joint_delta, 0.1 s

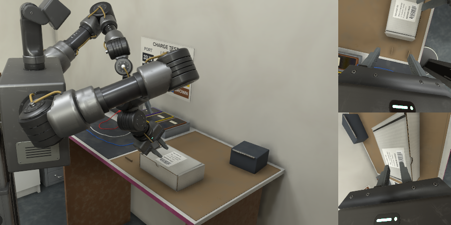R joints 114 8 -118 141 -70 -43 109, 464 -78 115, 62 25 -74, -68 -29 -67, 27. L joints 131 30 -121 137 -43 -3 -55, 439 122 185, 28 -34 -90, -91 -39 -14, 76. Torso joints 702. Base. Camera 86 -1129 690, 33 87 -35, 94 -34 5

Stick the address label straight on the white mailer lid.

R495550551425545645362510 L500501500501500500500500 B500500500
